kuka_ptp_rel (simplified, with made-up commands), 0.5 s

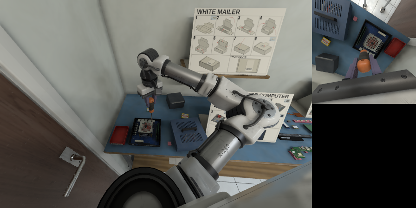R joints 76 102 -72 118 -71 100 -156, 627 -107 242, 0 -1 -100, -36 93 0, 31. Torso joints 677. Base. Head -16 45. Camera 248 -23 621, 68 -20 -71, -28 -96 0

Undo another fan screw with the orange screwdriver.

PTP_REL {A1 1.52, A2 6.73, A3 -2.89, A4 -0.58, A5 4.28, A6 -5.56, A7 40.21}
GRIP(21.5)
